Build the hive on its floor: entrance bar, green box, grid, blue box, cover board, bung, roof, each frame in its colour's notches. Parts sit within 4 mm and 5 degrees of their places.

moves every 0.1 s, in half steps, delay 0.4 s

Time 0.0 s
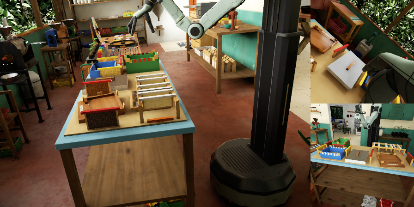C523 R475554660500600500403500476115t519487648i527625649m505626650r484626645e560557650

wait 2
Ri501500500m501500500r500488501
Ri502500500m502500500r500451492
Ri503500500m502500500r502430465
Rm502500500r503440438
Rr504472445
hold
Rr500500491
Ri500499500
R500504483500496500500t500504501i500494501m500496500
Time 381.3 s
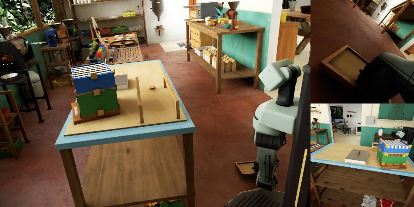C523 R672833640500599512496488599006t520543649i531568650m509568650r486551567e636756532

hold
hold
hold
hold
hold
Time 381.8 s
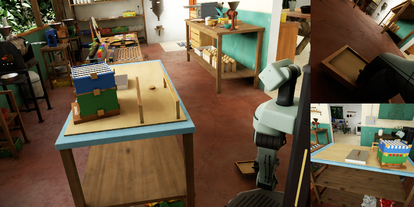C523 R672832640500599512496488599006t520543649i531568650m509568650r486551567e636756532

hold
hold
hold
Ri497484494m497483491
hold
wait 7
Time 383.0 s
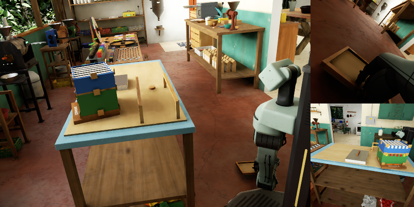C523 R672832640500599512496488599006t520543649i532568651m505568650r486551567e636756532

Ri496482492
hold
hold
hold
R501506508506498500500
R500514517513498500500
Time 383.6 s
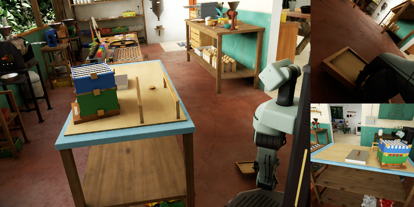C523 R672832640500599512496488599006t520543649i532568651m505568650r486551567e636756532

R499520520515498499500
R499520520514498497500t502530488i495483493m502483490
R499520520514498497500
R500522517515498499500
R500522513
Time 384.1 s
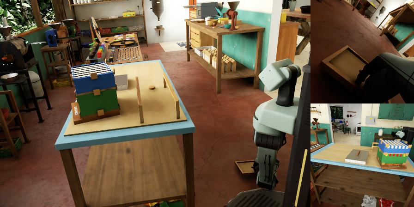C523 R672834642500599517495483598006t520542649i533568650m505568650r486551567e637756533

R500518506504500499500
R498516501
R500516500t502523492i497487495m497487493
Rt500508498i499496499m499495498
Rt500499500i500501500m501500500
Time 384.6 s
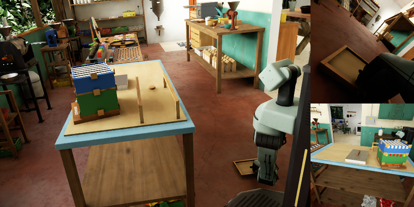C523 R673840647501596526494474596006t520543649i532567650m510568650r486551567e640753537

Rm501500500
R499500498i500501500m500500499
Rt500500499m500501499
Rt500498499i500503499m500503499
Rt500496499i499506499m499505499r500499504
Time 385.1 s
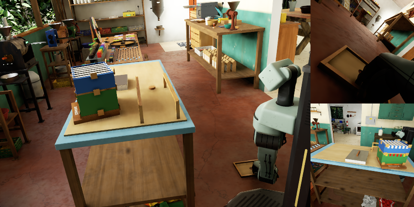C523 R672843648502596527493474596009t520541649i532569651m511569651r486551567e641752540

Rt500497500i499505499m498504500r500497507
Rt500499500i499502500m498502500r500497508
Rm499499500r500499507
R500502500498500501500t499501501i500499500r500500505
R500502500496502501500i500499500r500500504
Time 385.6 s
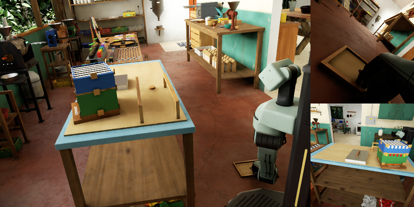C523 R672843647502596527493473596017t520538648i531573650m510574650r486551569e641752539

R500502500496502501500t499501501
R500504500496500501500
R499504503496500501500
R498504501496500501500
R498506501496502501500
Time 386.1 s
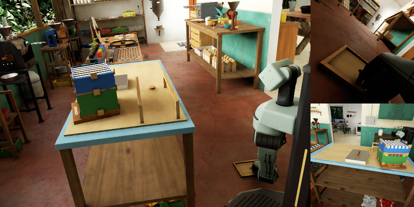C523 R672843647501597525494475597016t520538649i531574650m509573650r486548579e641752540

R500506500496502501500
R500506500496500501500t500500499
R498506501496500501500
Rt500505500i500497500m500497500
Rt500504500i500495500m500495500
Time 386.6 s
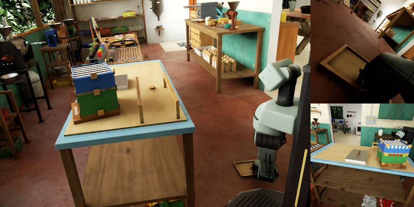C523 R672843647500598521496479598015t519539649i531573650m509573650r486548580e641751541

R499504498i500495500
Rt501507500i500495500m500498500
Ri500499500m499500500
Rt501506498i499497499m499497499
Rt502517493i498492496m499491496r500501497
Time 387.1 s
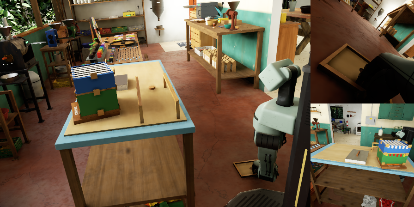C523 R672843647499598519496481598011t519540649i531570650m509571650r486548580e642751542

Rt503527488i497486494m499486493r500500496
Rt504530487i497485494m499486493
Rr500500497
Rr500500497
Rr500500497
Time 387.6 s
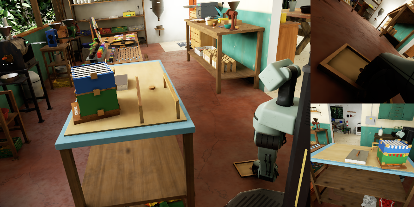C523 R672844647499598519496481598007t519542649i530568650m508569650r486549578e642751542

Rr500501497
R499504498t503528489r500501497
R499510498
R499514498r500501497
R499516496
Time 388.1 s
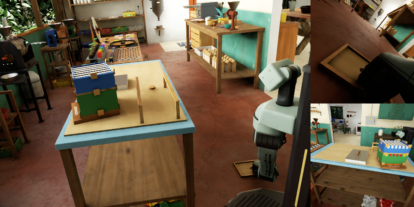C523 R672844647499598519496481598006t519543648i530568650m508569649r486548573e642751542

R499518496t504529488r500501498
hold
Rr500501499
hold
hold
hold
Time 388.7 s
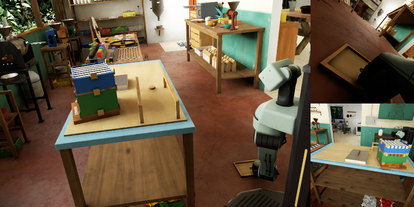C523 R672844648499598520496480598006t519543648i530568650m508569649r486551568e642750543

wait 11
R499514496
R499510496
R499506496
R499504496
hold
hold
R499492498
R499480498
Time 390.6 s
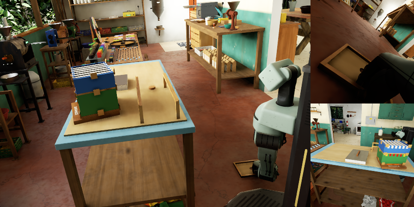C523 R672844648499598520496480598006t519543648i530568650m508569649r486551568e642751542

R500468500496500500500
R499462498489500500500
R499460496483500500500
R500458496480500499500
R501458497480500499500
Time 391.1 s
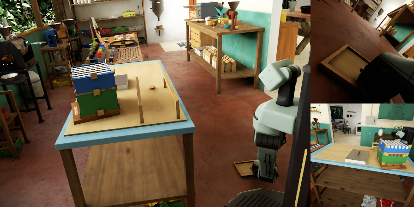C523 R672842647499598519496481598006t519543648i530568650m508569649r486551568e641752540

R500460496480500499500
R502462493480500499500
R501462491480500499500
R501464491480500499500
R501464491481500501500
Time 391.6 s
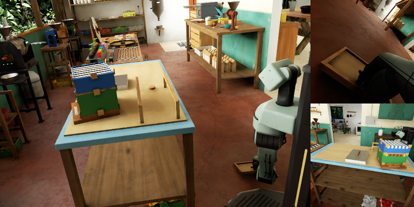C523 R672831645500600504496496600006t519544648i530569650m508569650r486551568e639752540

R499466492479500501500
R499466492478500500500
R500466489480500499500
R502466489480500499500
R500468489478500500500
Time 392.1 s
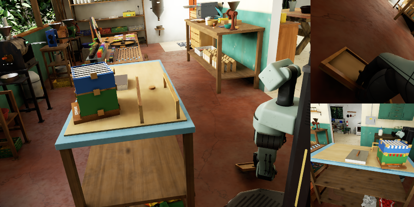C523 R672822642501599484496516599006t519544648i530569650m508569650r486551568e640750544

R500470489478498500500
R500470487480498499500
R500470487480500499500t504527489m499485492
R500472487481500501500
R501472487480500499500
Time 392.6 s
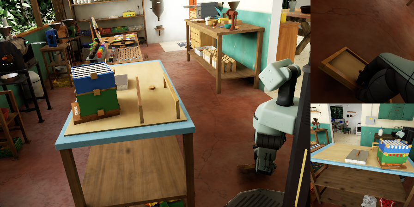C523 R673813638501594465497535594006t519544648i530569650m508569650r486551568e642746552

R501474487478500500500
R501474487478500500500
R501476485480500499500
R501478485480500499500
R501478485480500499500
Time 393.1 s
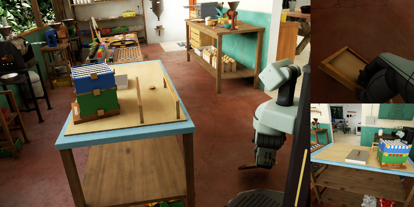C523 R673805633502585448497552585006t519544648i530569650m508569650r486551568e643740558

R501478485480500499500
R500482487483500500500
R498484490485500501500
hold
R502496499497500499500
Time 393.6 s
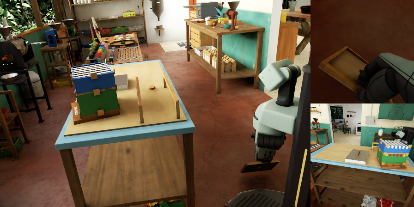C523 R673798628503573432497568573006t519544648i530569650m508569650r486551568e645734566

hold
hold
hold
R498496501
R498490501e499494498
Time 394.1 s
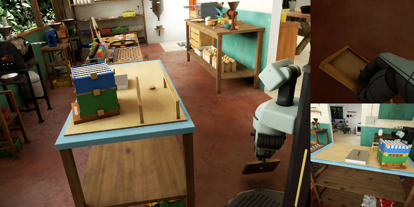C523 R673795625503565424498576565006t519543648i530569650m508569649r486551568e645730569

R500482500e499484498
R500476500e499476498
R500472500e499470498
R500466500e500466500
R500458500e500462500
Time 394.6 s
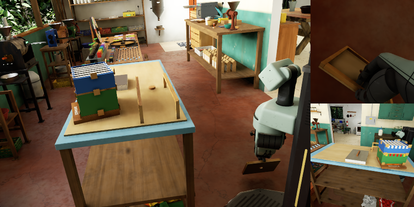C523 R673794626503565424498576565006t519543648i530569650m508569649r486551568e645730569

R500452500e500460500
R500448500e500460500
R500452500e500460500
R500458500e500460500
R500458500e500460500
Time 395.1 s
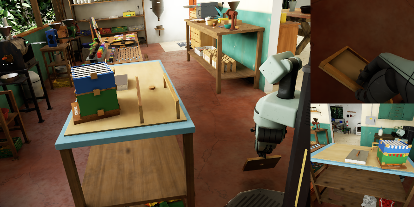C523 R673786625503565424498576565006t519543648i530569650m508569649r486551568e645721569

R500458500e500460500
R500462500e500460500
R500462500e500460500
R500458500e500460500
R500458500e500460500
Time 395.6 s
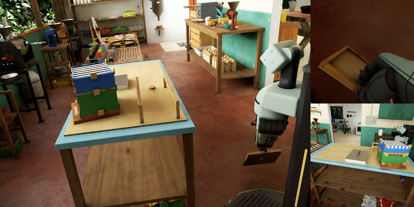C523 R673774625503566425498576565006t519543648i530569650m508569649r486551568e645710569

R500458500e500460500
R500460500e500460500
R501460502e500460500
R500460500e500462500
R500460500e500462500
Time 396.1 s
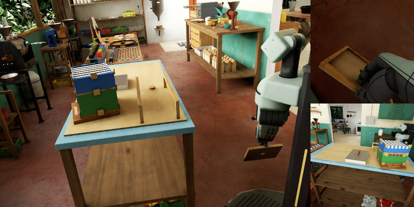C523 R673761625503566425498576565006t519543648i530569650m508569649r486551568e645699569

R500460500e500462500
R500460500e500462500
R498460501e500462500
R498460501e500462500
R500462500e500462500
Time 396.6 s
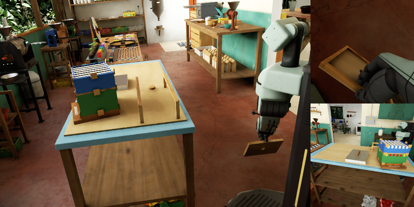C523 R673751625503565424498576565006t519543648i530569650m508569649r486551568e645688569

R500462500e500460500
R500458500t503527489i498484493e500458500
R500458500e500458500
R500456500e500460500
R500458500e500460500
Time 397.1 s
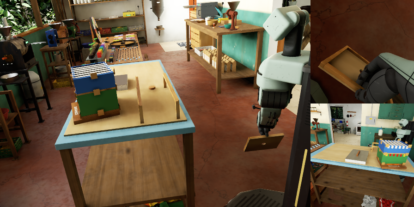C523 R673740625503566425498576565006t519543648i530569650m508569649r486551568e645678569

R500458500e500460500
R500460500e500460500
R500458500e500460500
R500458500e500460500
R500458500e500460500
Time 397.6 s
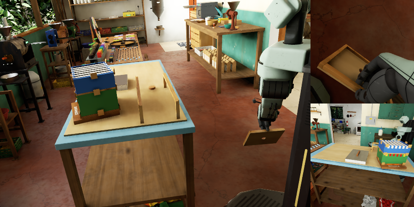C523 R673729625503566424498576565006t519543648i531568650m508569649r486551568e645666569

R500460500e500460500
R500460500e500460500
R500460500e500460500
R500460500e500460500
R500458500e500460500
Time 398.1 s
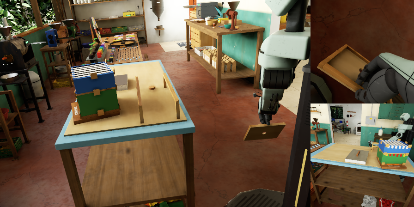C523 R673718625503565424498576565006t519543648i531568650m508569649r486551568e645655569

R500456500e500460500
R500458500e500460500
R500460500e500460500
R498464501e500460500
R498470501e500460500
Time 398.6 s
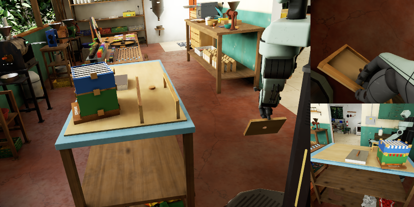C523 R673707625503565424498576565006t519543648i531568650m508569649r486551568e645644569

R500476500e500468500
R500482500e500482500
R500490500e499492498
hold
hold
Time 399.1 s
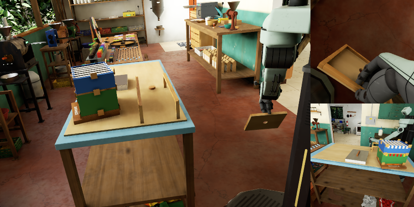C523 R673697625503565424498576565006t519543648i531568650m508569649r486551568e645633569

hold
hold
R500494500
R500490500e500492500
R500484500e500484500
R500476500e500478500
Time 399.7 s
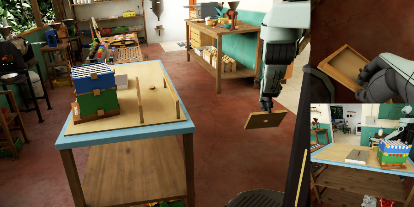C523 R673695625503565424498576565006t519543648i531568650m508569649r486551568e645630569

R500470500e500474500
R500464500e500466500
R500460500e500460500
R500454500e500458500
R500448500e500460500
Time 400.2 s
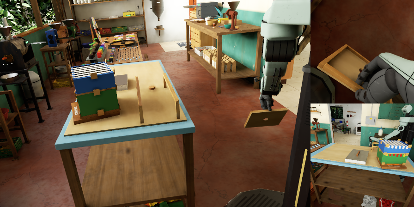C523 R673692625503565424498576565006t519543648i531568650m508569649r486551568e645627569

R500448500e500460500
R500454500t504527489i496484493m499485492e500460500
R500458500e500460500
R500460500e500460500
R500458500e500460500
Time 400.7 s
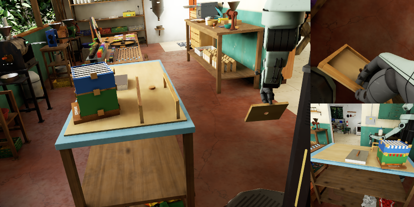C523 R673679626503566425498575566006t519543648i531568650m508569649r486551568e645617569

R500460500e500460500
R498460501e500460500
R498460501e500460500
R500458500e500460500
R500458500e500460500
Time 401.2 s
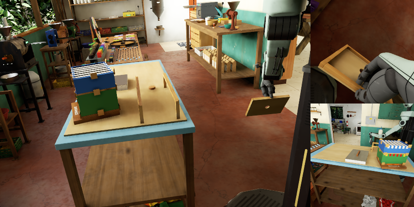C523 R673667625503565424498576565006t519543648i530568650m508569649r486551568e645606569

R500460500e500460500
R500458500e500460500
R500458500e500460500
R500458500e500460500
R500460500e499460498
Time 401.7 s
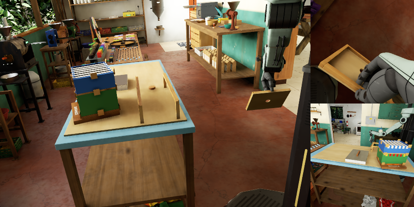C523 R673656626503565424498576565006t519543648i530568650m508569649r486551568e645595569

R500460500e499460498
R500460500e500460500
R500460500e500462500
R500458500e499464498
R500458500e499464498
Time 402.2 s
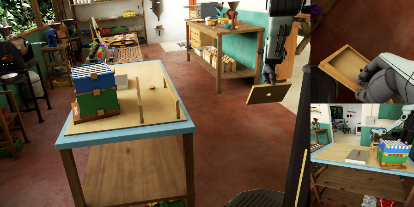C523 R673646626503566425498576565006t519543648i530568650m508569649r486551568e645584569

R500464500e500462500
R500462500e500462500
R500462500e499462498
R500460500e499462498
R497460499e499462498
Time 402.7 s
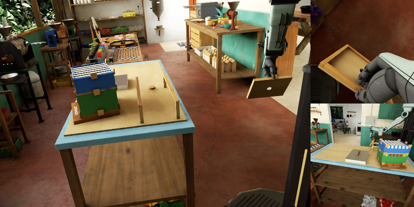C523 R673634626503566425498576566006t519543648i530568650m508569649r486551568e645573569

R498458501e499462498
R500460500e500462500
R500460500e500462500
R500464500e500462500
R500462500e500462500
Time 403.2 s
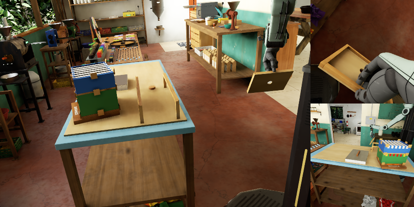C523 R673624626503566425498576565006t519543648i530568650m508569649r486551568e645563569

R500462500e500462500
R500460500e499462498
R500460500e499462498
R500460500e499462498
R500458500e499462498
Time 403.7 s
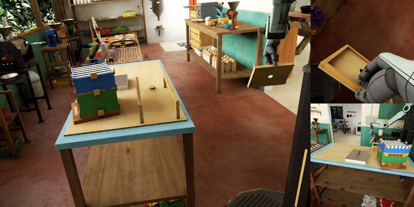C523 R673614626503565424498576565006t519543648i530568650m508569649r486551568e645552569

R499460498e499462498
R499462498e500460500
R500466500e500458500
R500470500e500460500
R498476501e500472500
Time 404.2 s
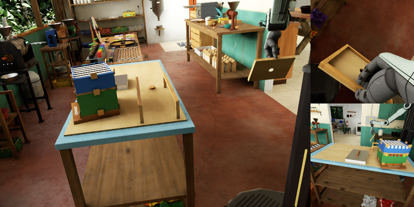C523 R673603626503566425498576566006t519543648i530568650m508569649r486551568e645541569

R498484501e500484500
R500490500e499492498
hold
hold
hold
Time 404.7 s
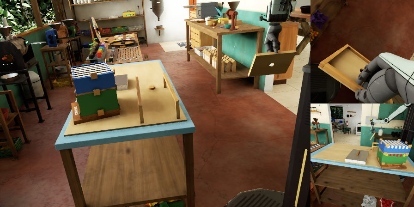C523 R673595625503565424498576565006t519543648i530568650m508569649r486551568e645531569

R476494511500494500500
R453492522500488500500
R438492528502484499500
R431492528502484499500
R423490529501484502500
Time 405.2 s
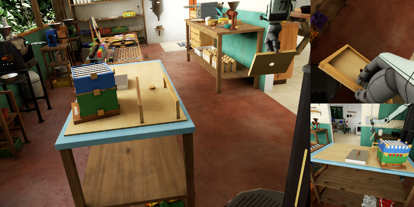C523 R673595626503565424497576565006t519543648i530568650m508569649r486551568e645530569

R421488528501482502500
R416490527500480500500
R411490525500480500500
R402488524503478501500
R396488520503478503500
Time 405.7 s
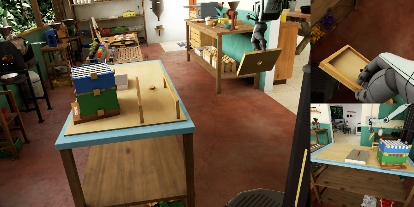C523 R655593633515566426487575565006t519543648i530568650m508569649r486551568e636529573

R392486515505478502500
R393482512508478504500
R396480507508476505500
R394480503509476507500
R396478501512478508500
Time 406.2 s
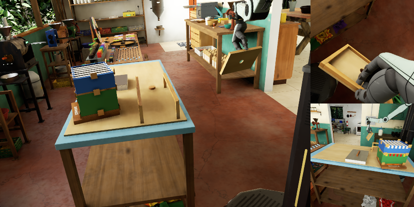C523 R629590640529567432474574561006t519543648i530568650m508569649r486551568e623528577

R395474499512480508500
R395472494509478507500
R397472492507478508500
R398474489508478510500
R398474485508480510500
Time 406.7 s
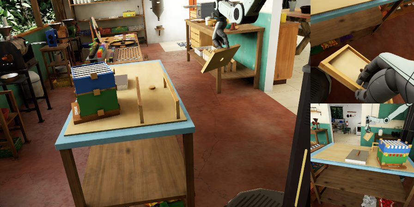C523 R603586642539573444458568560006t519543648i530568650m508569649r486551568e608531574

R399474480508480510500
R400472478509478512500
R402472473509478512500
R403470470507480512500
R405466467508480516500
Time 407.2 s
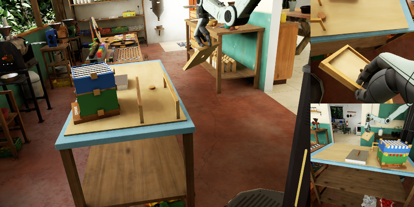C523 R572578640544581461440559554006t519543648i530568650m508569649r486551568e596532570

R408462464509480518500
R411462463509480518500
R409464463509480518500
R407464462507480519500
R409464462507482519500
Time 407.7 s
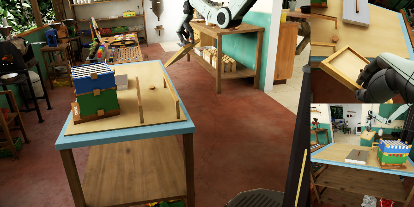C523 R547571634541588475425548546006t520543648i530568650m508569649r486551568e585533565

R409464463505482519500
R411466461504482518500
R410468459504482518500
R411470456505480519500
R412478454503480520500
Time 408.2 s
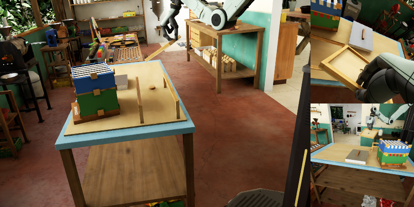C523 R519561623528595491410530532006t519543648i530568650m508569649r486551568e577533559

R413486449503482518500
R414490447502482516500
R414490442500482517500t503526489
R417492439501482519500
R421492438501482519500
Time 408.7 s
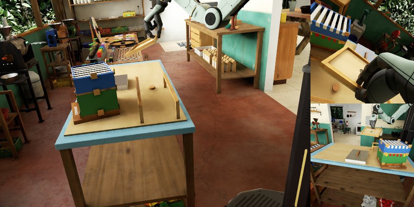C523 R494554611514599498402514515006t519543648i530568650m508569649r486551568e568531556

R427494437500484517500
R431498440499484515500
R435504441499484513500
R442508441498486511500
R444510442499486509500
